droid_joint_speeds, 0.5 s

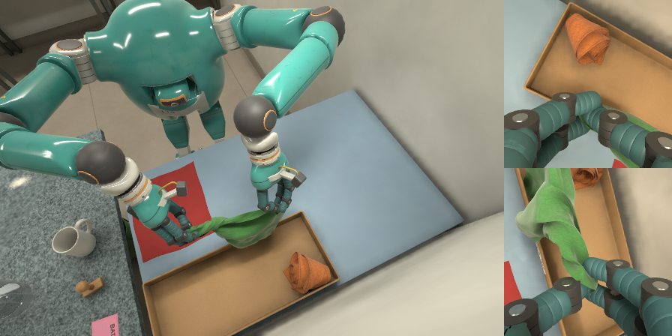R joints 124 48 -74 80 -89 69 -118, 645 6 276, 42 34 -84, 90 -6 43, 0, tips 0 -3 146, 12 4 146, -12 3 148. L joints 129 66 -86 88 -91 84 -5, 634 213 273, 40 9 -91, 53 -83 15, 0, tips 0 5 144, 12 2 144, -12 -5 146. Torso joints 404. Base. Camera 804 137 833, -44 7 -89, 25 97 -5

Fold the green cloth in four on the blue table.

[-0.05, -0.07, -0.13, 0.43, -0.09, 0.09, 0.47, 1.00, 0.000, 0.000, 0.000, 0.000, 0.000, 0.000, 0.000, 0.000, 0.000, -0.14, 0.31, -0.09, 0.54, 0.14, -0.07, 0.18, 1.00, 0.000, 0.000, 0.000, 0.000, 0.000, 0.000, 0.000, 0.000, 0.000, -0.001, 0.000, 0.000, 0.000]
